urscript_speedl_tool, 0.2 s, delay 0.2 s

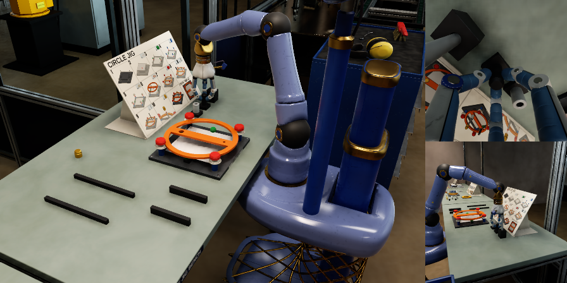R -32 695 1461, 0 100 0, -7 0 -100, 17, tips 0 -16 146, 15 9 146, -13 8 147. Base. Camera 747, 0 53 85, 100 0 0

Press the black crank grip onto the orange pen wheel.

speedl(in_tool([0.013, 0.066, -0.084, 0.00, 0.00, 0.00]), a=5)
rq_move(253)
set_thumb([0.000, 0.000, 0.000])
set_index([0.000, 0.000, 0.000])
set_middle([0.000, 0.000, 0.000])
set_base([0.000, 0.000, 0.00])
